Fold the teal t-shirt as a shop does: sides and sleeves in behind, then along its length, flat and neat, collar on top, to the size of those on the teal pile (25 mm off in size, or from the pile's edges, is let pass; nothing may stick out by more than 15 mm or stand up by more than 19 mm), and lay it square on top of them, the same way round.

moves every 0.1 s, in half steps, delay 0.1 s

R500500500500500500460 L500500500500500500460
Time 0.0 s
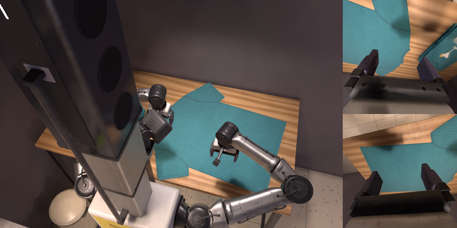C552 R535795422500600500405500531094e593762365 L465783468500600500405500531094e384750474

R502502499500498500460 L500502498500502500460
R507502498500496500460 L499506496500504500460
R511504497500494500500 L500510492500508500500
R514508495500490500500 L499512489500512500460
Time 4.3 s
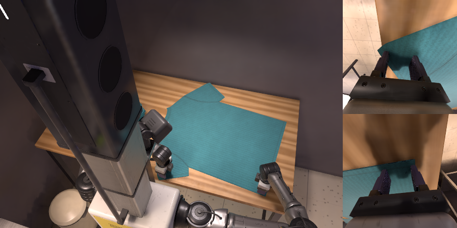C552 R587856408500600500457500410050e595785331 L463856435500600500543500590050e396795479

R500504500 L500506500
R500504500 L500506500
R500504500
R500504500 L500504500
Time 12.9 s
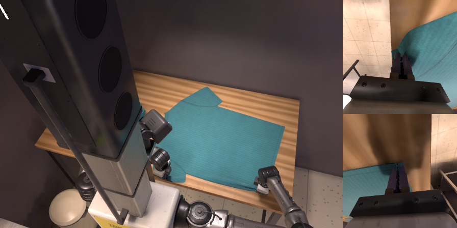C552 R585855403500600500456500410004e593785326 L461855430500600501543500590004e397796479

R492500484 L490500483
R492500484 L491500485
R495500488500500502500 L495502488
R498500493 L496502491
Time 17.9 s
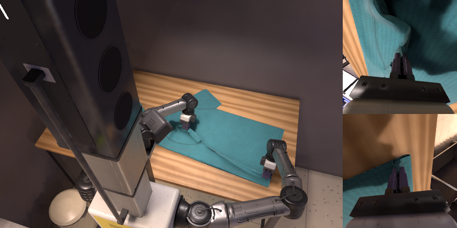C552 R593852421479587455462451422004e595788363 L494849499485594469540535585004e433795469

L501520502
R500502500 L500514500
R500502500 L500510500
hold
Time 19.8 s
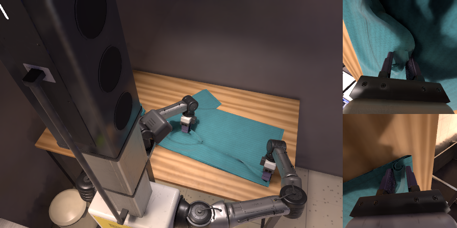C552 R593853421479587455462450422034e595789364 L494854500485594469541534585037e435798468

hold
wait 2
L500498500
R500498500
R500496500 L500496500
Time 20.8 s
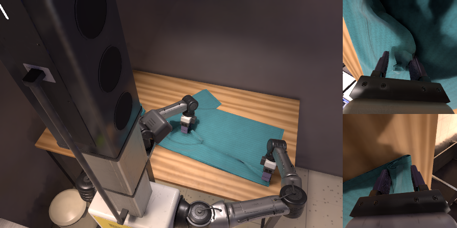C552 R593853421479587455462450422050e595788365 L495853500486594470541533585050e435797468

R512480526507500498500 L508478518514500495500
R514474528514498493500 L509470521516500492500
R514470526519500490500 L508468516516500492500
R513468524519500490500 L505464514516500492500
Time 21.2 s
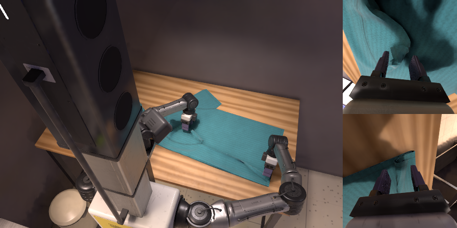C552 R596848427482590461461457418050e595786366 L497848505491598481542521588050e432791470

R513464524519500490500 L506462510516500492500
R511462523519500490500 L504460509517500490500
R509462521519500490500 L502460507516500492500
R510462519519500490500 L500462506514500493500
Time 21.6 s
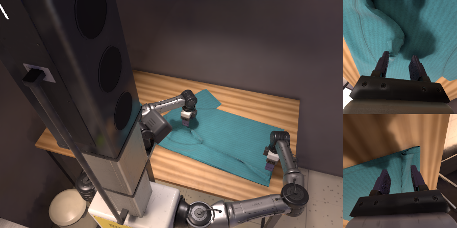C552 R599840432489596475459473413050e595783363 L498839507497600494543507590050e425786473

R510460517520500493500 L503460505510500494500
R506458516520500493500 L503460503
R507458514519500490500 L501460502
R507458512519500490500 L500462502500500500500
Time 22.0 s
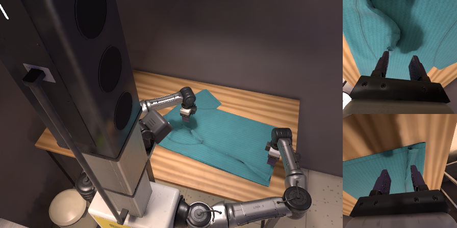C552 R600832436494599488457487410050e596781360 L498831508500600500543500590050e424782474

R505462512516500494500 L500464502e500472498
R504466509509500496500e500488492 L500468500e502474499
R502474507e500486502 L500474500
R503482505e499488504 L502484500
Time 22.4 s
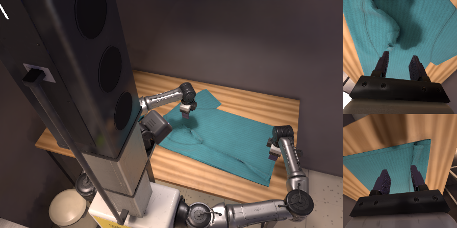C552 R601822438499600500457500410050e596778357 L498822508500600500543500590050e424776474

R501492502 L500494500
hold
hold
hold
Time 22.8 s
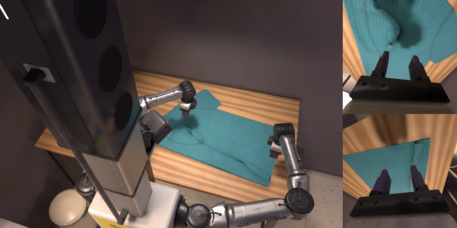C552 R602821439499600500457499410050e596778358 L498821508500600500543500590050e424776474

hold
R498500500 L498500500 B501500499
L495500497 B502500499
R496500499500498500500 L493500496500498500500 B503500498
R495500497 L493500494 B504500497
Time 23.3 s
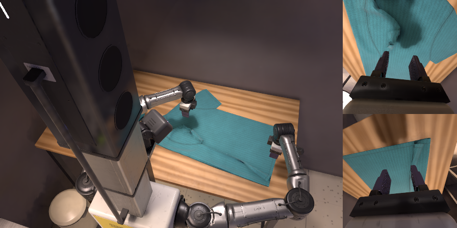C552 R602821439499600500457499410050e596778358 L498821508500600500543500590050e423776474

R493500496 L492500492 B506500497
R493500496500498500500 L488500491 B507500496
R490500498 L485498492500498500500 B507500495
R488500497500498500500 L484498488500496500500 B508500495
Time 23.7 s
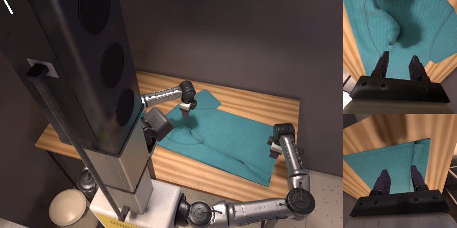C552 R602821439499600500457499410050e597778357 L498821508500600500543500590050e422775478

R487500495500498500500 L483500485 B509500495
R487498495500498500500 L481500487500498500500 B510500494
R487498495500498500500 L479500485500498500500 B511501493
R487500495500496500500 L477500484500498500500 B512501492
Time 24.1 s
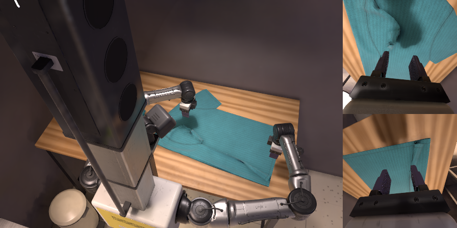C552 R602821439500600500457500410050e598778357 L498821508500600500543500590050e420775484

R483502494500496500500 L475500484500496500500 B513500492
R485500492500496500500 L478500482 B513500492
R485498492 L476500480498496500500 B514501491
R481500493500496500500 L472500479 B515501491
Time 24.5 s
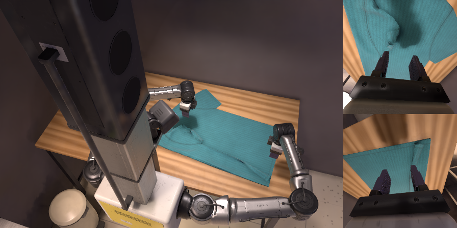C552 R602821439500600500457500410050e600778357 L498821508500600500543500590050e418775491

R479500493 L472500481500496502500 B515501491
R483500492500496500500 L475500477e470494505 B515501490
R482500489500496500500 L473500475500496500500e470490505 B515501490
R482500489500496500500 L471500476500496500500 B516501490
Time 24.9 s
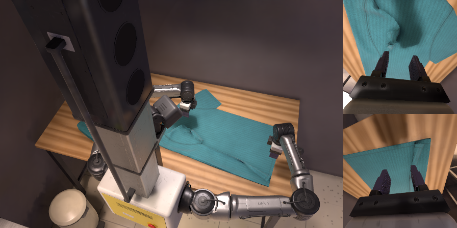C552 R602821439500600500457500410050e601779357 L498821508500600500543500590050e417775500

R481500493500496500500 L470500478500496500500 B517501490
R481500493500496500500 L473500477498496500500 B517502489
R482500491500496502500 L473500475498496500500 B516502489
R480500489500496502500 L469500474500496502500 B516502490
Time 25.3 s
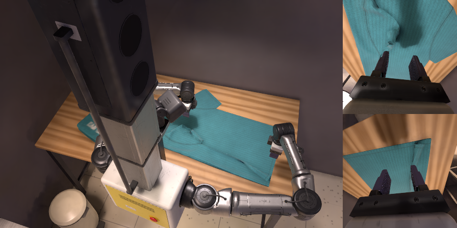C552 R602821439500600500457500410050e603779357 L498821508500600500543500590050e416774509

R483500487500496500500 L471500474500496502500 B517502490
R484500490500496500500 L473500477500496500500 B517502489
R485500492500496500500 L475500477500496500500 B516502489
R482500491500496500500 L473500477500496500500 B516502490
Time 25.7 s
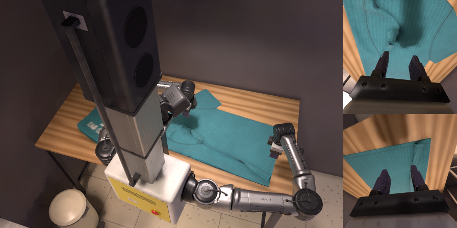C552 R602821439500600500457500410050e604779357 L499821508500600500543500590050e417774518

R482500489500496500500 L473500475498496500500 B516503490
R486500490500496500500 L475500477498496500500 B515503490
R485502492500496502500 L475500477500496502500e485492501 B515502491
R486500490498496501500 L477500476500496502500e485490501 B514502491
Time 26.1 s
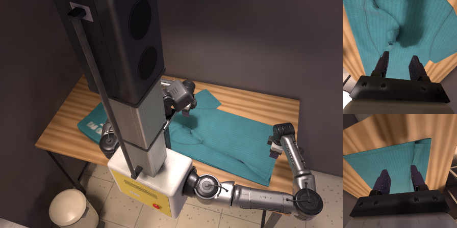C552 R602821439500600501457500410050e604779357 L498821508500600500543500590050e418774527

R488498491498496500500 L481500479500496500500 B513503491
R485500492500496500500 L478500480 B513503491
R485502492 L478500480500498500500 B513502492
R489500493500498500500 L483500484500496500500 B512502492
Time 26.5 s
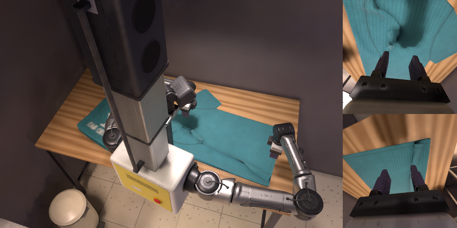C552 R602821439500600500457500410050e605780357 L498821508500600500543500590050e421773535

R492498492500496500500 L485500484 B511503493
R489500493 L483500484500498500500 B510503493
R489502495500498500500 L483500485 B509502494
R493500494500498500500 L489500487498498500500 B508502495
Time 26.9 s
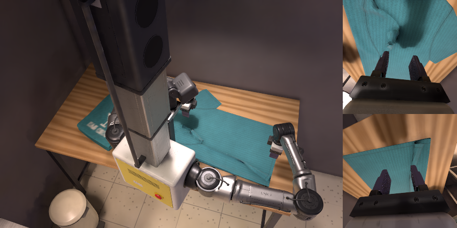C552 R601821439500600500457500410050e605780357 L498821508500600500544500590050e424773541

R496500493500498500500 L491500487 B508502495
R493500496 L488500491500498502500 B507501495
R495500497500498500500 L490500491 B506501496
R497500497 L494500492500498500500 B504501497
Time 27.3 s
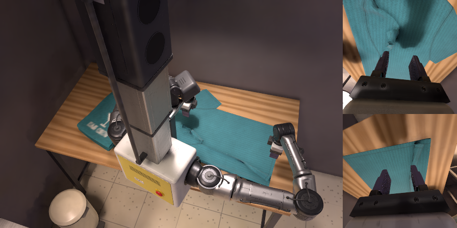C552 R602821439500600500457500410050e605780357 L499821508500600500543500590050e425773544

R497500497 L493500494 B503501498
R497500497 L495500495 B503501498
hold
hold
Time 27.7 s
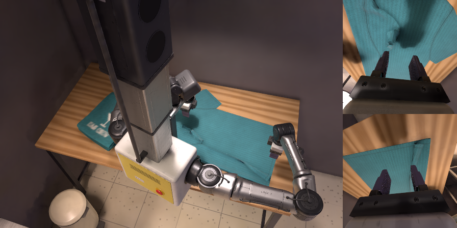C552 R602821439500600500457500410050e605780357 L498821508500600500543500590050e426773546

hold
hold
hold
hold
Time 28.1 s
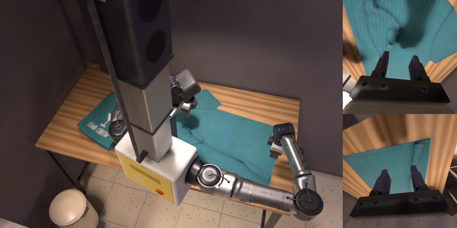C552 R602821439500600500457500410050e605780357 L499821508500600500544500590050e426773546

R495502497500500500493 L501502494500500500493
R489506493 L501506488
R483512487 L501512478
R473516483 L503516470
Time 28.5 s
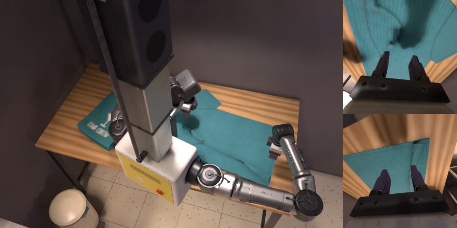C552 R600822438500600500457500410047e604780356 L499822506500600500543500590044e427773546

R466522479500500500493 L505520462500500500493
R463526476 L505526456
R461528476500500500493 L505530456500500500493
R461532476 L505532456
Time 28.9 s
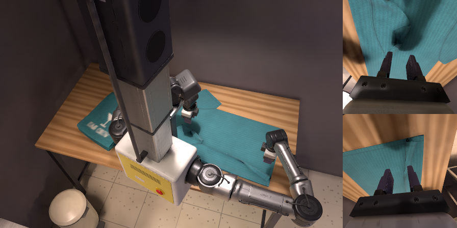C552 R593827433500600500456500410032e603781352 L500827497500600500544500590031e433775545

R464536479500500500493 L504534458500500500493
R466538479 L505538462
R468538480500500500493 L505540464500500500493
R472542481 L504542466
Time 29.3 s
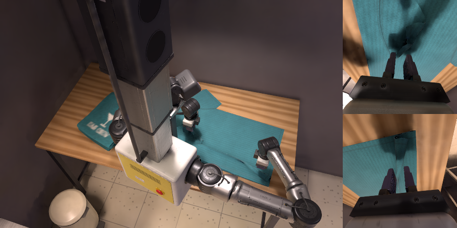C552 R585835428500600500457500410018e601783348 L501835489500600500543500590017e440780544

R475546484500500502494 L503544472500500500494
R478548488 L502548476
R482550491500500500497 L502548482500500500497
R485550492 L501550486e514528493
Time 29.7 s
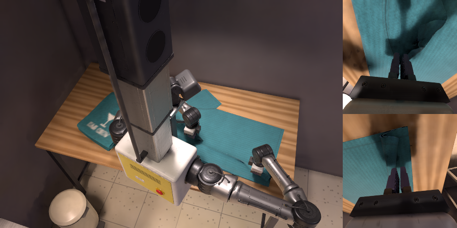C552 R580845425500600500456500410003e600784347 L502845483499600500544500590003e446787542

R491544494 L500546490
R497538497 L501538494
R498528500 L500526498
R500516500 L500516500
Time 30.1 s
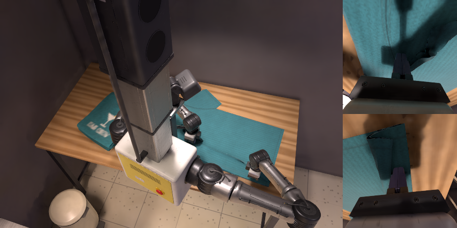C552 R578855423500600499457499410000e601786348 L502855481499600500543500590000e449793541

R504508501 L501508504
R507502504 L501502511
R511500507 L502500517
R516498510 L501500523
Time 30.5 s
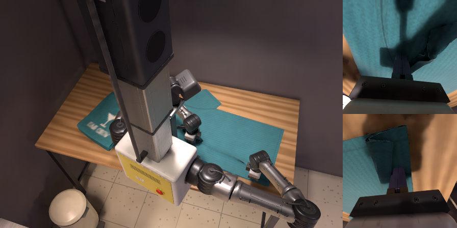C552 R579856424500600500457500410000e601786349 L502856482499600500544500590000e448794541

R518500511 L501500527
R518500511 L501498529
R518500509 L501498527
R518500509 L501500527
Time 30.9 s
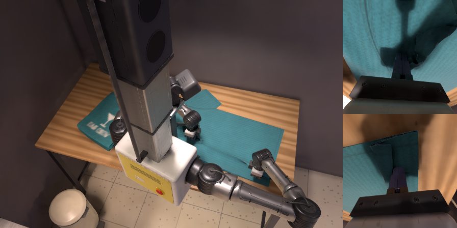C552 R583856426500600500457500410000e602787350 L503856488499600500544500590000e444793542

R518500511 L503500528
R518500511 L503500528
R518500511 L503500528500498498500
R518500511 L501500527
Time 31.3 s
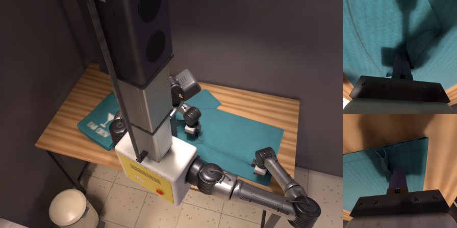C552 R587856429500600500457499410000e602787352 L503856494500600500543500590000e441793543

R518500511 L501500527500500500500
R518500509 L502500525
R515500508 L501500519
R507500504 L501500511
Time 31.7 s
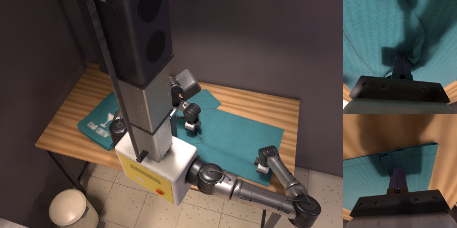C552 R591856431500600500457500410000e603787353 L503856500500600500543500590000e437792544

R504500501 L501500504
L500500502
hold
L500500500
hold
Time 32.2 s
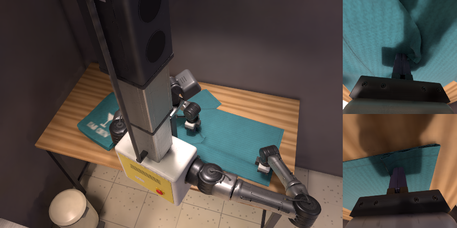C552 R591856431500600500457500410000e603787354 L504856501500600500543500590000e436792544

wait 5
R501500502 L499500506
R505500503502498499500 L499500514
R511500507 L497500522
R514500510 L495500528
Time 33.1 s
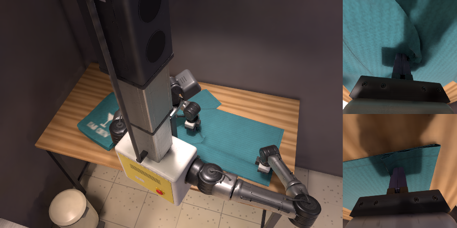C552 R592856432500600500457500410000e603787354 L503856502500600500543500590000e436792544

R516498512 L496500532
R516498510 L496500534e483490504
R516500510 L496500534
R514500510 L496500532
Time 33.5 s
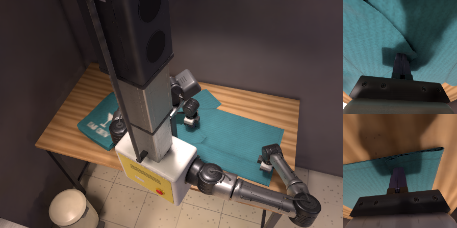C552 R595856434500600501457501410000e604787355 L502856509500600500543500590000e432791545

R514500510e505494512 L494500532
R516500510 L494500532
R516500510 L496500534
R515500508 L496500532
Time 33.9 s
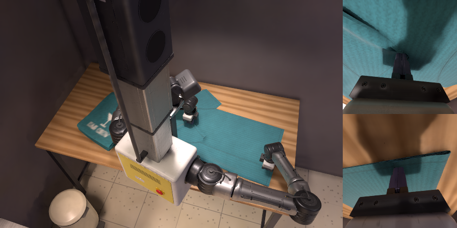C552 R599856436500600501457501410000e605786358 L501856516500600500543500590000e428790546

R511500507 L496500524
R509500506 L498500516
R510498511 L500498516
R514492520 L503496521
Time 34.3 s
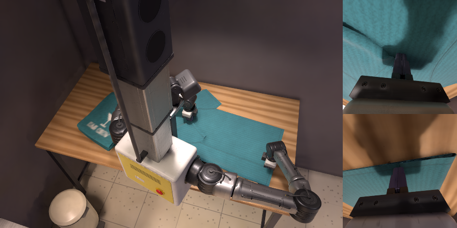C552 R601856438500600501457501410000e606786360 L500856522500600500543500590000e425789546

R518478533 L506484532
R524466545 L513470540
R525456549 L519460540
R525452549 L524454535
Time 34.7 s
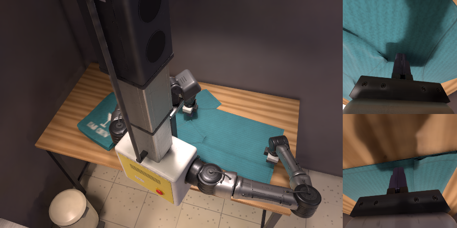C552 R605852444500600501457501410000e607786365 L502853528500600500543500590000e424787546

R524452551 L527452531
R524456553e510484550 L532456531e523474499
R525458558e509482556 L535458531e530474495
R527462558e506486557 L537462532e532482496
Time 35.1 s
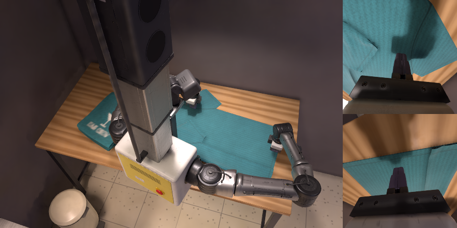C552 R610841456500600501457501410000e609783375 L508843536500600500543500590000e428782546

R527468558e505490555 L539466532e534484494
R525476556e503490554 L537472532
R520484542 L529480524
R514490526 L517488515
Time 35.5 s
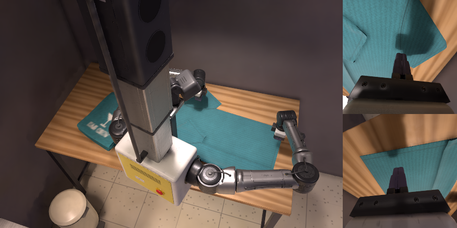C552 R616834469500600501457501410000e610781387 L516835543500600500543500590000e435778545

R505498512 L507496506
hold
hold
hold
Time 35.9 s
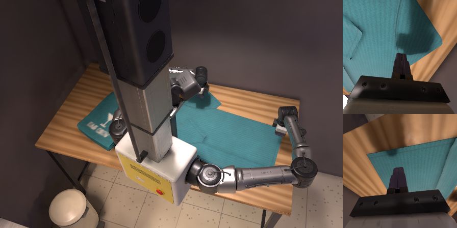C552 R617833472500600501457501410000e610780391 L518833545500600500543500590000e437778544

R503502505500502500540 L504502507500500500540
R507504512500502500540 L506504516500500500540
R513508524500500500540 L512508528500500500540
R517512531500500500540 L516510537500500500540
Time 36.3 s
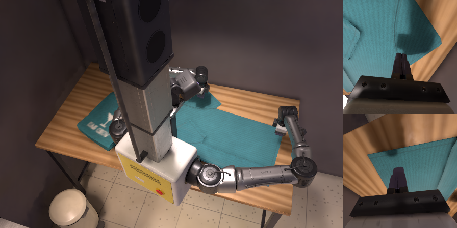C552 R618834474500600501457501410000e610781392 L519834547500600500543500590004e438778544

R518516535500500500540 L520514544500500500537
R519520538500500500532 L519518548
R518526535 L519522548
R517528533 L518524546
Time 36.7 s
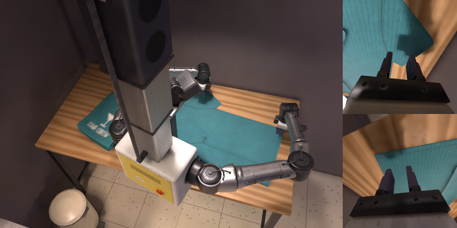C552 R623838482500600500457500410040e609783403 L523838557500600499543501590045e444782543

R515534531500500500500 L518530542
R514538526 L517536539
R511540521 L514540534e532518487
R508542518 L512546528
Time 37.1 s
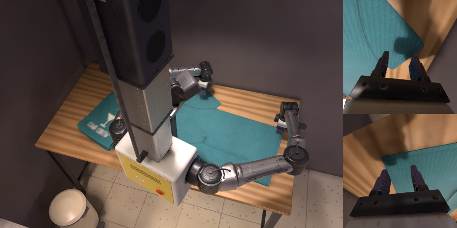C552 R626846489500600500457500410050e608787411 L527845566500600499543501590050e451787540

R505542512 L508548518
R503542505 L505546512
R501530502 L503532505
R501516502 L501520502
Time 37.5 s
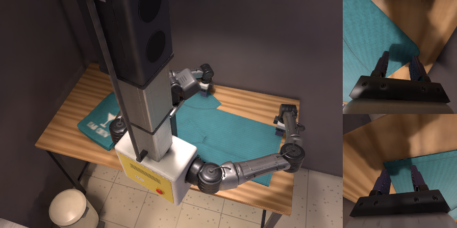C552 R627854491500600500457500410050e607790414 L528854570500600500543501590050e455792538

R502506500 L500510502
R500502500
L500500500
hold
